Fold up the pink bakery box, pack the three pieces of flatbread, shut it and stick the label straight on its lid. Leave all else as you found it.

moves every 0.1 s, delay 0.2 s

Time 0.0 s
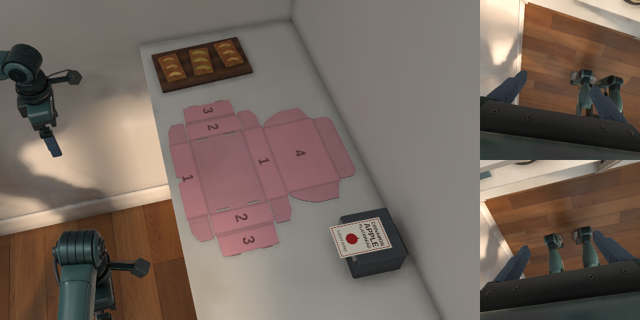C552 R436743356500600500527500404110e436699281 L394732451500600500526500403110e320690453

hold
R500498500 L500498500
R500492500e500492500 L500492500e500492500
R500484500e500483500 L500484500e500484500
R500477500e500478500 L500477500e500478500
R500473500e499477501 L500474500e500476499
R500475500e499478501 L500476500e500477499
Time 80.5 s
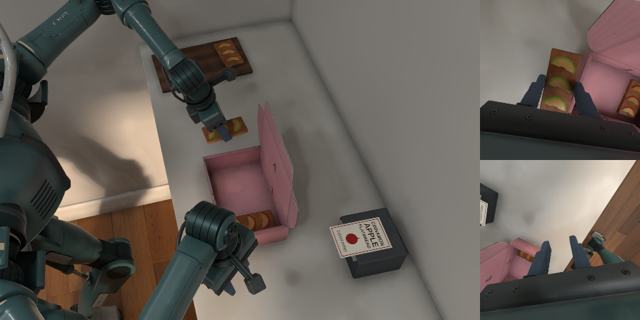C552 R498724357517599504440513421034e450685292 L492747459531594512531501405051e429680511

L516516457500507499500e525506468
L510528474499504500500
L504537491
L500536505
L498528508
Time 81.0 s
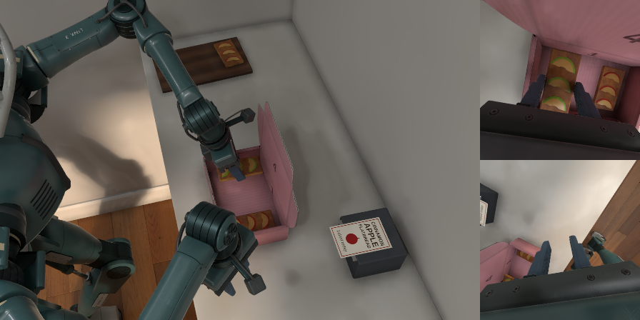C552 R498724357517599504440513421034e450685292 L498758441532594508522501402051e440685497

L498518506
L499510503500500499510
L500505501500500500506
hold
L500500500500500500500
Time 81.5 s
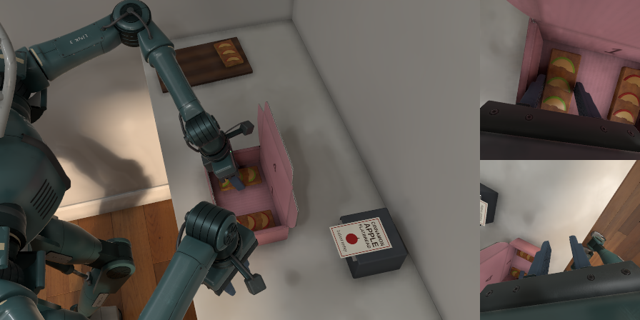C552 R498724357517599504440513421034e450685292 L498767443533594508522500402056e440690498

L500496500
L500479500
L499461499
L499450500
L497453504500498500500
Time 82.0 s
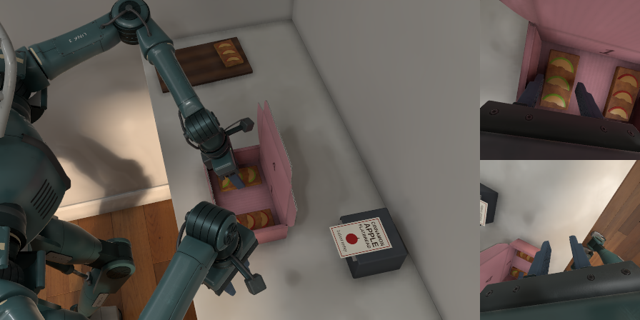C552 R498724357517599504440513421034e450685292 L498759443533594508522500402057e439686499

L491467523500489500500
L484483543500478501500e479486522
L480494555500473501500
L479498557500472500519
L481500558500472500500
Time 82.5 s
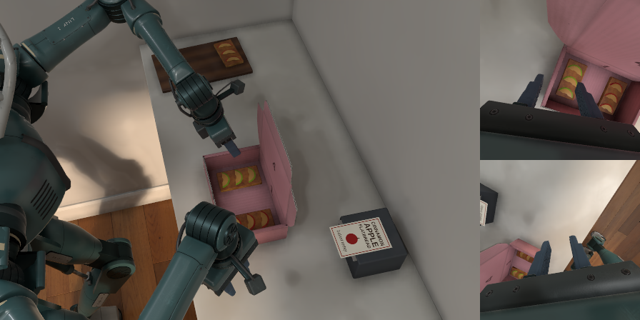C552 R498724357517599504440513421034e450686292 L492744458529594516546501411057e430677508

L485500558500473500500
L493501560500473501500
L500501562501474501500e483503514
L503502561501474500500e487502510
L503501561500474500500e490504508
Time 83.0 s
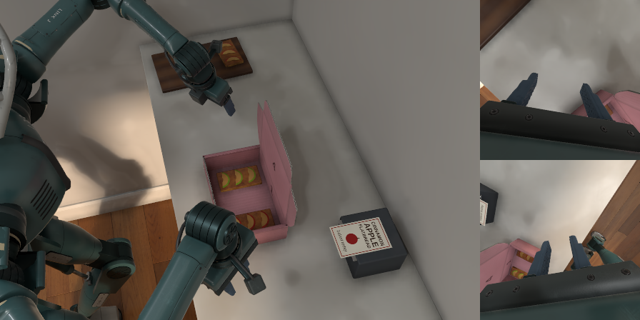C552 R498723357517599504440513421034e450685292 L486744490518594528583501445076e418679520

L503501561500475500500e493505506
L504502562500475500500
L504502562501474500500
L503502561501474500500
L504502560501475500500
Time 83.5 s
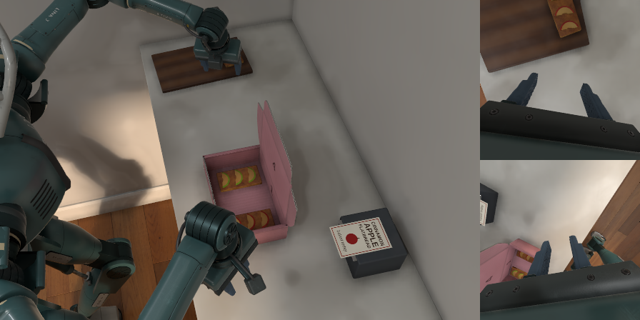C552 R498724357517599504440513421034e450685292 L489745522502594534599501489076e415682523

L504505559500476500500
L504512551501479499500
L504518543501482499500
L503517533501487500500
L502510517501493500500
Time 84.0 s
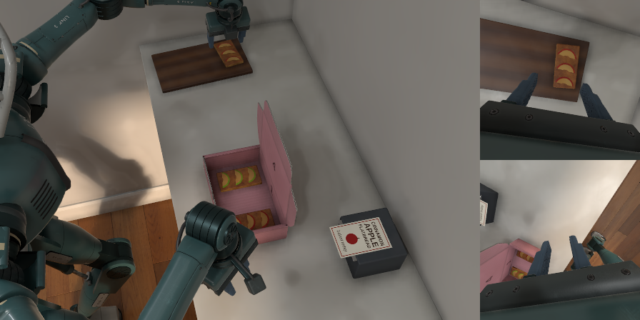C552 R498724357517599504440513421034e450685292 L491750551488594532595501531076e424689518

L502503504
hold
hold
hold
L502511499
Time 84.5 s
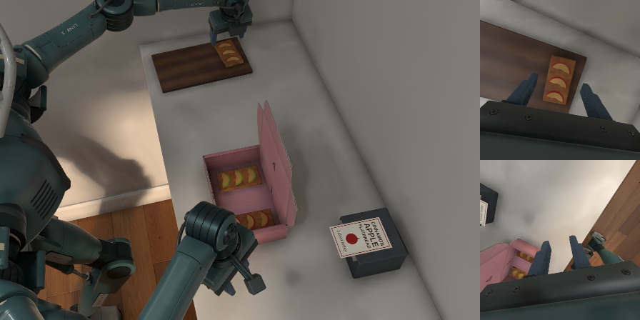C552 R498724357517599504440513421034e450685292 L491752555486594532593501537076e427692515

L504522497499501500500
L503527497
L502523499
L500517500
L500511500
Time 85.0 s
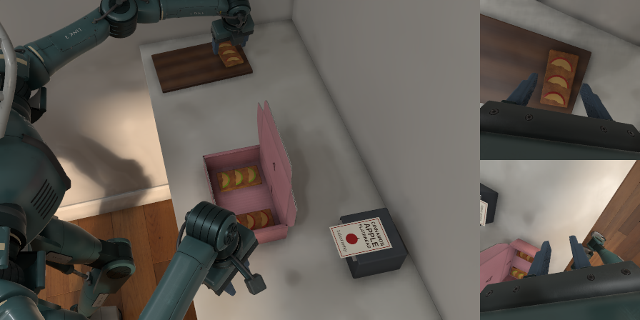C552 R498724357517599504440513421034e450685292 L492761555487594531593501536076e429696513

L500505500
hold
hold
L500500500500500500497
hold
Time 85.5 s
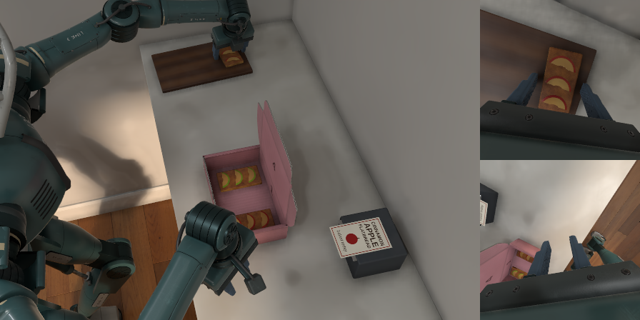C552 R498724357517599504440513421034e450685292 L492765555487594531593501536076e430699513

L500500500500500500497
hold
L500500500500500500497
hold
L500500500500500500497
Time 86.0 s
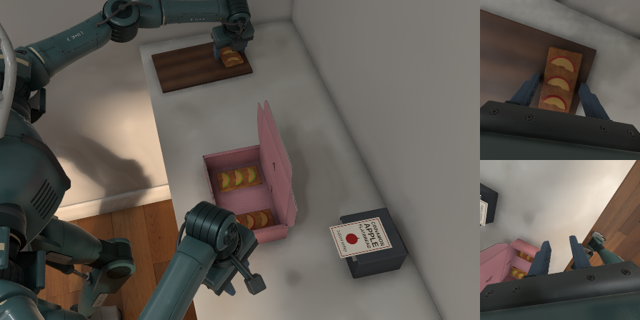C552 R498724357517599504440513421034e450685292 L492765555487594531593501536067e430699513

hold
L500500500500500500497
hold
L500500500500500500497
hold
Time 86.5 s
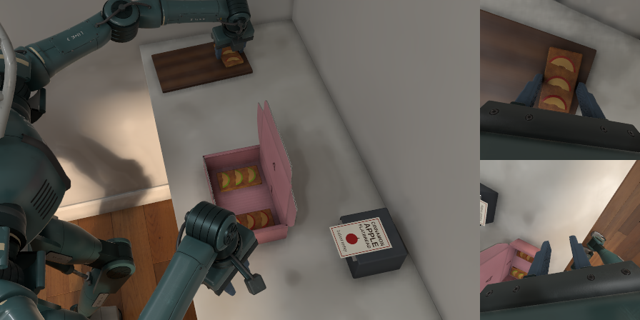C552 R498724357517599504440513421034e450685292 L492765555487594531593501536061e430699513

L500500500500500500497
hold
hold
L500500500500500500497
hold
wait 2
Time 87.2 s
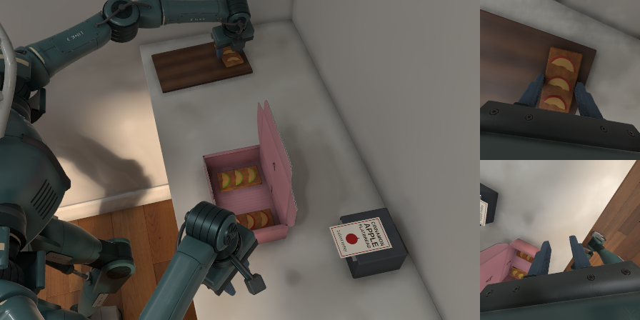C552 R498724357517599504440513421034e450685292 L492765555487594531593501536053e430699513

L500500500500500500497
L500500500500500500496
L500500500500500500508
hold
L500500500500500500508
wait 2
L500481495500504500500
L499462489500508500500
L497455477500516500500
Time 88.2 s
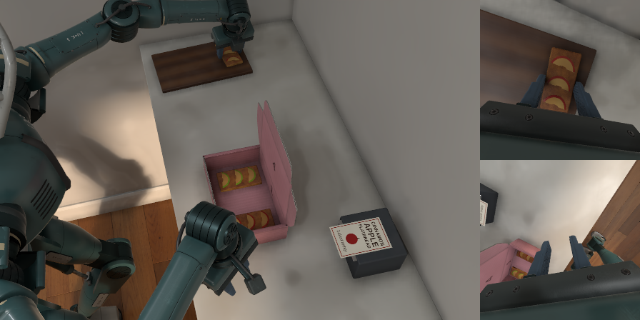C552 R498724357517599504440513421034e450685292 L492764554487594531594501535050e429697514

L497462466500524500500e471470519
L497474455500530500500e472475516
L496487445500532501500
L495497439500533501500
L496501437500533500500
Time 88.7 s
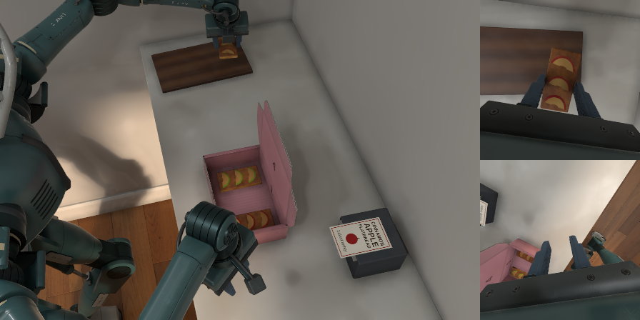C552 R498724357517599504440513421034e450686292 L491745538501594535600501496050e415683523

L496502436499533500500
L496503436499533501500
L496503436500533501500
L496503436500533500500e507495495
L496503437500533500500e511494492
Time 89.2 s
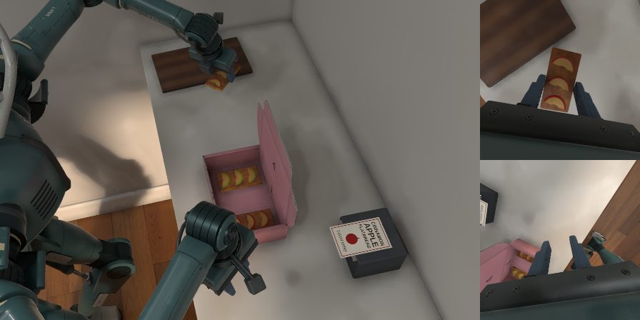C552 R498724357517599504440513421034e450685292 L488746505520594528580501440050e412682525

L498503438500532501500
L504502438499525501500
L512502438499515500500
L517501440500509500500
L519501440500507500500e538496461
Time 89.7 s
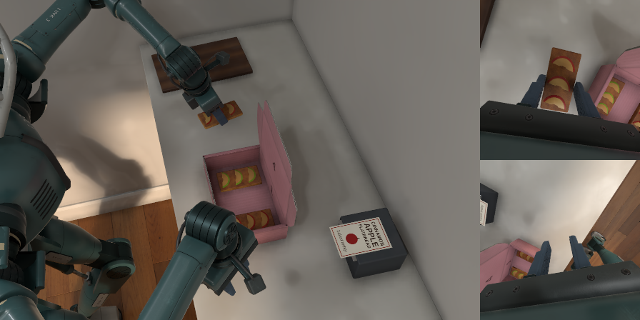C552 R498724357517599504440513421034e450685292 L487747471531594514539501408050e423680516

L519501441500507500500e535497458
L520501441500507499500e532500456
L519506443499507499500e528505457
L517512448499506500500
L512524464500505500500
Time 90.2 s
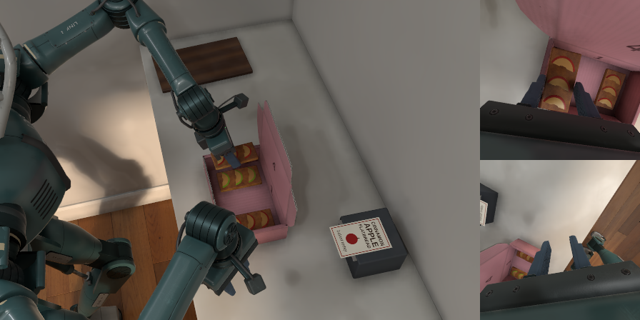C552 R498724357517599504440513421034e450685292 L497748440532594510526502403050e441679494

L506536483
R500500500 L502538497
L500531502
L500521501
L500513500500500500510
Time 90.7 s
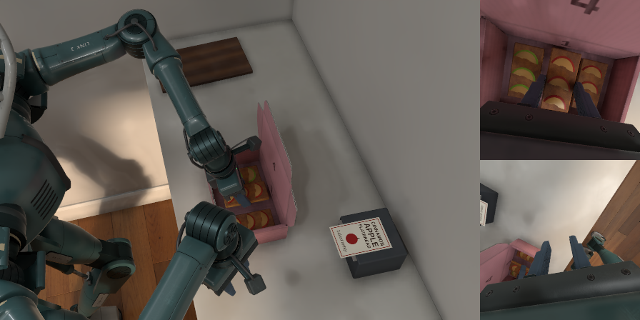C552 R498724357517599504440513421034e450685292 L501763427533594508521502402050e447689484

L500506500500500500506
hold
L500487500
L499466501
L498451501
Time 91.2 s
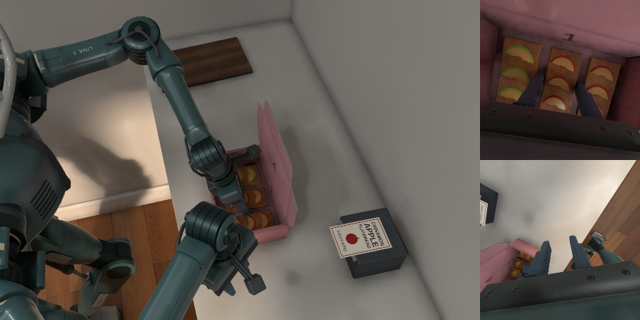C552 R498724357517599504440513421034e450685292 L501767427533594508521501402056e447690484

L496450503500499500497
L493456509498491501496
L488464515495479503497
L484471521494471504500
L482474524493468504497e487484516
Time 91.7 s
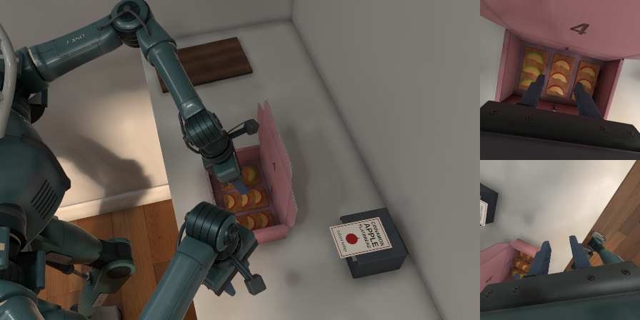C552 R498724357517599504440513421034e450685292 L499744430531595509529500404050e443678489

L486482518495477503500e489487512
L493492509498490502497
L499500501500498501500
L501501499500500500497
hold
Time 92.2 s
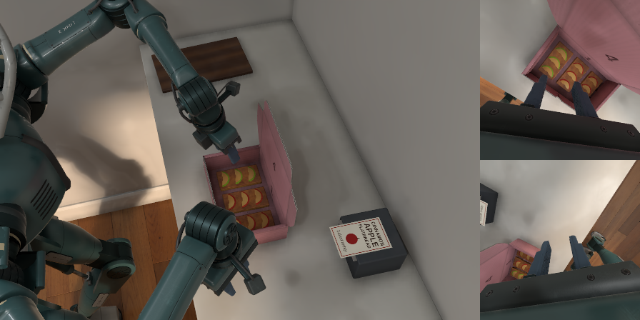C552 R498724357517599504440513421034e450686292 L492735438522597512563495422044e439673494

L500500500500500500497
hold
R503498508500503501500 L501496504499496501496
R510492526500510502500 L504486514497484502500
R516487543500516504500 L508477523495474503500
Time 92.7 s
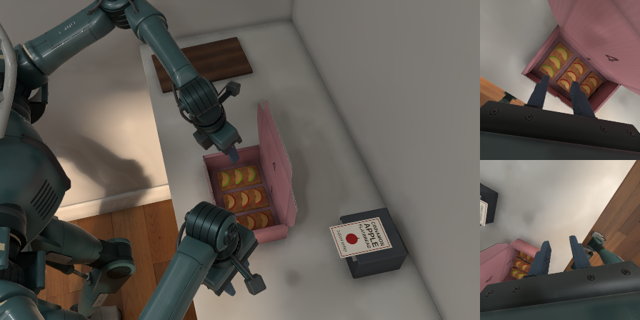C552 R498724357517599504440513421034e451685293 L493735438522597512563495423035e439673494

R518486550500518504500 L509473526493470503500
R518486549501518504500 L509473526493470504500
R518485549501519504500 L508472526493470504500
R519486549501519504500 L509473525494470504500
R520487549501518504500 L512475524494470503500
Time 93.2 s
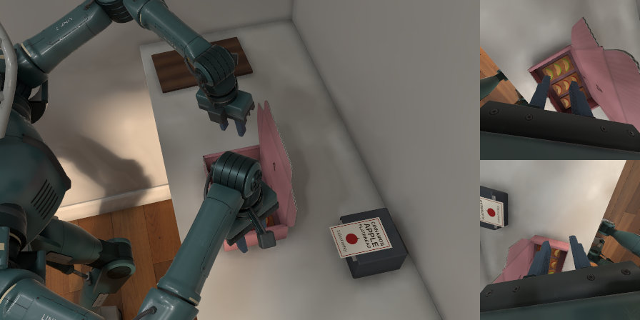C552 R507717380510600501419508442034e466678319 L497722450510599510592494462034e436670496

R524490542501518504486 L517482521494471503486
R532499528500517504500 L526494516494474503500
R536508516500516503500 L532506511495478503500
R526519507501510502500 L524518506498487502500
R512527501501503500500 L511526502500495500500
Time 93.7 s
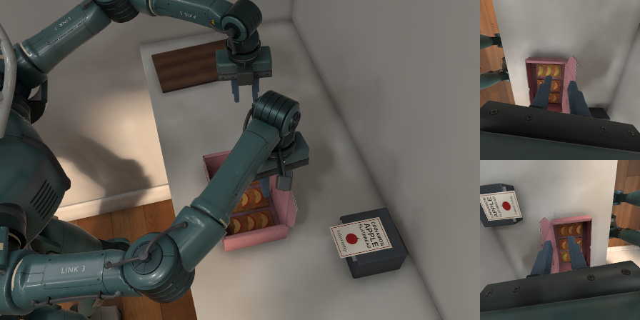C552 R520713401501600499404501472020e471676349 L507714460500600502599499513021e440671489

R503530498 L502530500
R501528499500500499480 L500529500500501499480
R501518500 L500518501
L500507501500500500500
hold
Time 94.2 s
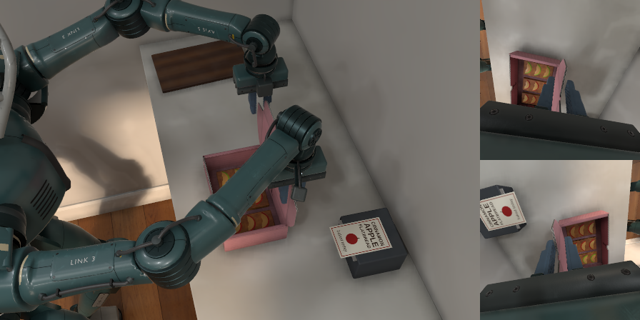C552 R525726402500600500402500478009e473683349 L511727461500600501598500521014e442677490

hold
hold
R500500499500501500500 L500500500500498500500
R498500499500511500500 L499500499500489500500e498495500
R496500499500523500500 L497500498500477500500
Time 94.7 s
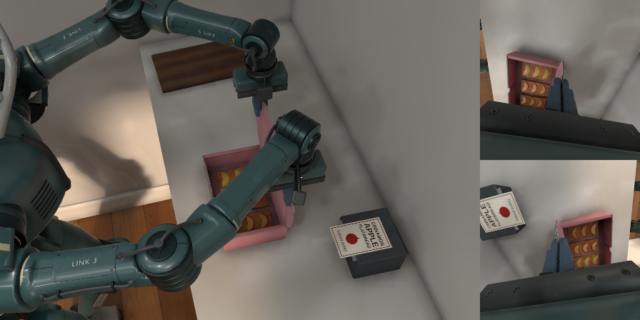C552 R525727402501600500402501478002e473683348 L511728461499600501598500522002e442677490

R495500500500532500500 L496500498500468500500
R495500501500536500500e499494497 L495500497500464500500
R493500502501537499500 L494500496500463498500
R492500502501538497500 L493500495500462497500
R490501502503539495500 L492501494499461494500
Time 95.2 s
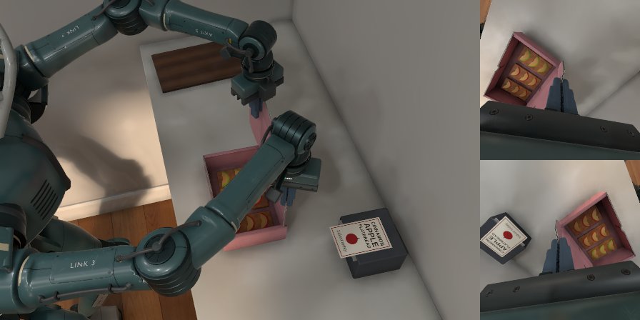C552 R523727402501600500404501526002e472682346 L509728460500600501576500565002e441675491

R488502502504539494500 L491502493499461492500
R486503502506538491500 L489503492498462489500
R485504502508538489500 L488504492497463487500
R484506502510536488500 L486506491496464484500e483485514
R484507502512533486500 L486507492496467482500
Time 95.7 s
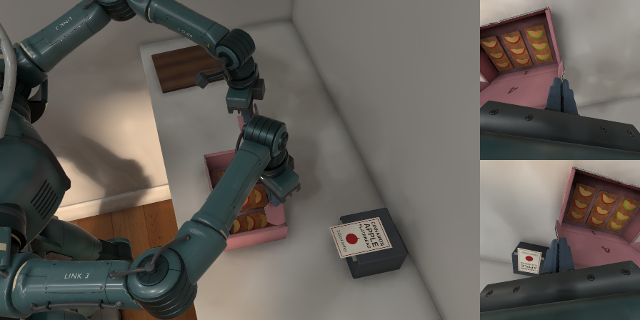C552 R516728403517598504449506586002e471679334 L503729456516599504510494599002e434670499

R483510500512525484500 L484509493497475480500
R483512498510515482500 L484512495499485480500
R484514497508507480500 L483514496501493479500
R485516496506503480500 L483516497503497479500
R486518496504501479500 L484518498505499480500
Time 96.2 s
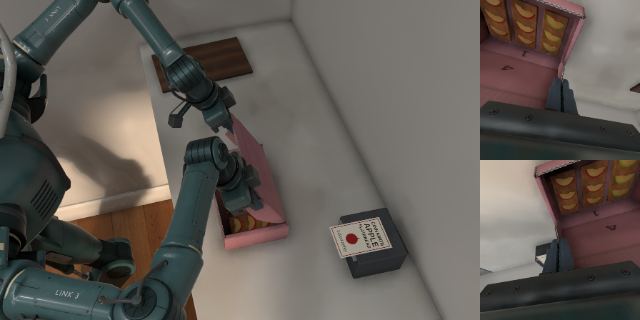C552 R507733403550586512484496599002e468679322 L495734453549586512473502596002e426664505

R487519496503500479500 L486519498506501481500
R490520496503499480500 L489520499506501481500
R492520497503499481500 L491520500506501483500e517519491
R494521497502499482500 L493521500506501483500e520521489
R494520499502499483500e507512517 L494520500505501485500e520524486
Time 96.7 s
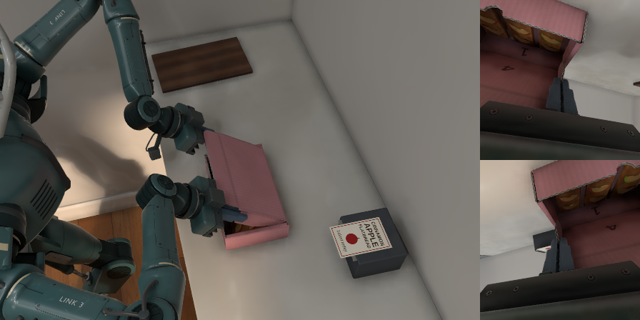C552 R500742402578559519480495598002e469687320 L488743452578559518476503597002e430669504

R495517501501499487500e506475539 L496516500504500488500
R496514502500500491500e502444561 L497513500504500492500e516508480
R499509500500500494511e495446562 L499509500503501495511e513493475
R502504499e494470537 L500505499501501498500e507491482
R503501499499500500500
